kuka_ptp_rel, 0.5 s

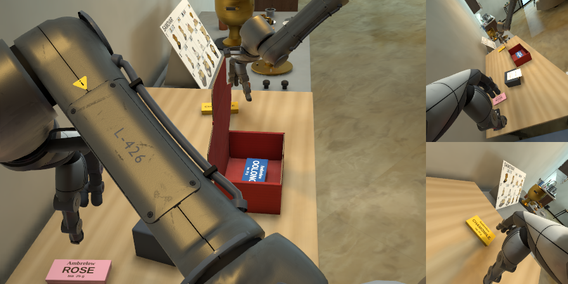R joints 59 84 -96 89 49 -53 111, 597 -680 880, -1 1 -100, 42 -91 -2, 104, tips 9 -10 133, 25 111 135, 6 112 136, -11 113 132. L joints 66 52 -35 86 101 -86 -35, 698 219 1125, 0 0 -100, -17 99 0, 51, tips 13 -17 134, 25 -84 135, 6 -85 135, -11 -85 131. Torso joints 761. Base. Camera 461 646 1493, 14 -85 -51, -99 -14 -4

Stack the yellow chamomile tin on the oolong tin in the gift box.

R: PTP_REL {A1 2.00, A2 -17.59, A3 0.47, A4 -33.00, A5 15.97, A6 -2.70, A7 -7.86}
L: PTP_REL {A1 -0.21, A2 0.20, A3 0.07, A4 0.56, A5 -0.01, A6 0.15, A7 0.24}
L: GRIP(51.2)
SET_torso({t1 1.3})
